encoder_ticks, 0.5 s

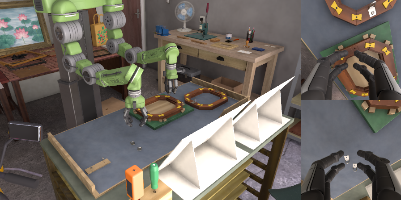R joints 10 5 63 43 124 143 83, 556 -284 984, 0 0 -100, 86 52 0, 32, tips 19 -24 147, 18 23 146, -18 24 146, -18 -24 147. L joints -9 -1 65 48 124 143 -92, 541 124 980, 2 0 -100, 71 -70 1, 13, tips 19 14 146, 18 -14 146, -18 -14 146, -18 14 146. Torso joints 777. Base. Camera 1144 -1113 1633, -46 76 -46, 86 51 -2
2164,2100,2766,2534,3458,3671,2989,32,19,-24,147,18,23,146,-18,24,146,-18,-24,147,1945,2034,2791,2590,3454,3679,1003,13,19,14,146,18,-14,146,-18,-14,146,-18,14,146,777,0,0,2048

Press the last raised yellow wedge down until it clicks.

2165,2098,2766,2535,3458,3671,2989,32,19,-24,147,18,24,146,-18,24,146,-18,-24,146,1936,2241,2543,2639,3423,3714,1696,13,19,15,146,18,-15,146,-18,-15,146,-18,14,146,777,0,0,2048
